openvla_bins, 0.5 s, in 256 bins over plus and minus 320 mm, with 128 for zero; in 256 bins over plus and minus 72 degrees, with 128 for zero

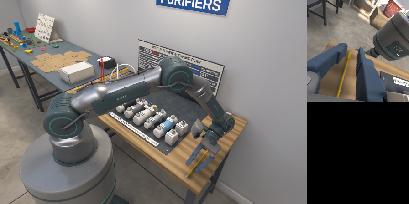R 160 275 802, -66 72 -19, -73 -57 39, 30. Base. Camera 727, 4 -82 -57

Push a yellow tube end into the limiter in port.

128 132 129 128 128 127 70 128 128 128
